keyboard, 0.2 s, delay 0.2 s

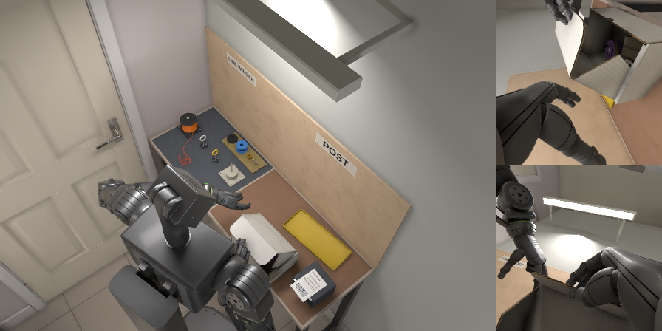R -37 1471 731, 31 3 95, 3 -100 2, 0, tips 12 34 104, 23 42 105, 5 46 105, -9 36 47, -18 35 43. L -50 1455 904, 52 63 58, -77 5 63, 81, tips 13 8 104, 20 -86 105, 6 -87 106, -9 -33 55, -18 -33 50. Base. Camera 1644, -1 81 59, 100 1 0

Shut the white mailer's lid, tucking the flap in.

L> d31 f8 s24 k8 e4 j6
